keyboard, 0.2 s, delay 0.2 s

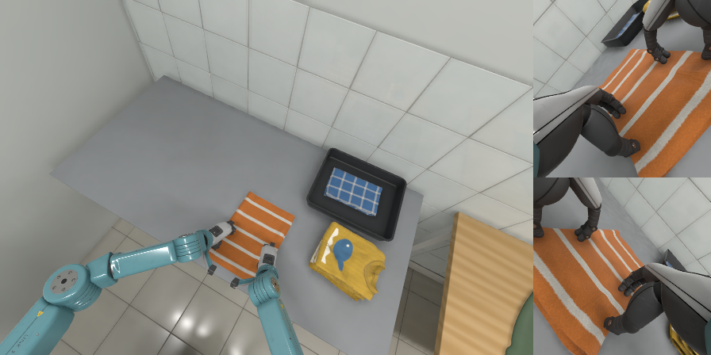R 59 895 147, 0 100 0, 25 0 97, 55, tips 15 12 124, 21 82 125, 4 82 125. L -90 896 223, 0 100 0, -62 0 -78, 55, tips 15 -12 124, 21 -82 125, 4 -82 125. Base. Camera 1692, 6 88 47, 100 -7 0

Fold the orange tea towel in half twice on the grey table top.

R> a2 s5 middle 1 0 0 L> a3 f1 s4
